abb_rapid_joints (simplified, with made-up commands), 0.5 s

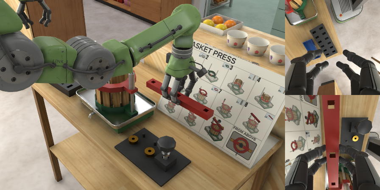R joints 2 8 47 46 136 125 -49, 571 -213 179, 0 0 -100, -100 -6 0, 25, tips 18 -20 145, 18 21 146, -18 21 146, -18 -20 146. L joints 31 -31 90 57 66 -154 12, 396 386 289, 0 0 -100, -92 39 0, 53, tips 18 34 147, 18 -34 147, -18 -18 147, -18 19 147. Torso joints 819. Base. Camera -22 -709 728, 54 61 -58, 75 -66 1
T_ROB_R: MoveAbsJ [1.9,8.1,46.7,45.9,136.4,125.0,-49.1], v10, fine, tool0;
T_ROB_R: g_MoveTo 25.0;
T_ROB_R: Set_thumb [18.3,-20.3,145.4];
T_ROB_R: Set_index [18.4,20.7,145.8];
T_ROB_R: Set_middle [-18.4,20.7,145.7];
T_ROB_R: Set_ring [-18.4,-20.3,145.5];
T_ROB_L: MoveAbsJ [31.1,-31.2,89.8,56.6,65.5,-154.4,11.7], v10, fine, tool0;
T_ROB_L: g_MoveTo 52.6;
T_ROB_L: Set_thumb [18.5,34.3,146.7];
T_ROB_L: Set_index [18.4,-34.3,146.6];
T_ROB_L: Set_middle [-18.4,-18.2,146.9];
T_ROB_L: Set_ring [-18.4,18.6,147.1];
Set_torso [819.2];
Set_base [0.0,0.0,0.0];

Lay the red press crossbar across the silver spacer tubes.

T_ROB_R: MoveAbsJ [-11.2,13.7,48.4,43.5,130.9,133.3,-39.6], v300, fine, tool0;
T_ROB_R: g_MoveTo 10.2;
T_ROB_R: Set_thumb [18.3,9.4,129.6];
T_ROB_R: Set_index [18.4,-22.4,118.8];
T_ROB_R: Set_middle [-18.4,-22.4,119.7];
T_ROB_R: Set_ring [-18.4,22.4,119.6];
T_ROB_L: MoveAbsJ [31.1,-31.3,89.8,56.7,65.5,-154.4,11.6], v10, fine, tool0;
T_ROB_L: g_MoveTo 53.1;
T_ROB_L: Set_index [18.4,-34.9,146.6];
T_ROB_L: Set_middle [-18.4,-17.9,146.8];
T_ROB_L: Set_ring [-18.4,18.5,147.0];
Set_base [0.0,0.1,0.0];
